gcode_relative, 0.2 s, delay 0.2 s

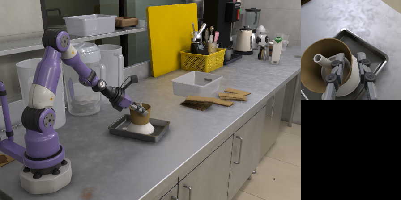R 413 -50 958, 70 -38 -60, -54 -84 -9, 20. Camera -450 -745 1410, 75 57 -35, 60 -80 0

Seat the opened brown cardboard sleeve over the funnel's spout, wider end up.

G91 G1 X0.0 Y0.0 Z5.9 A0.0 B0.0 C0.0 S20.0
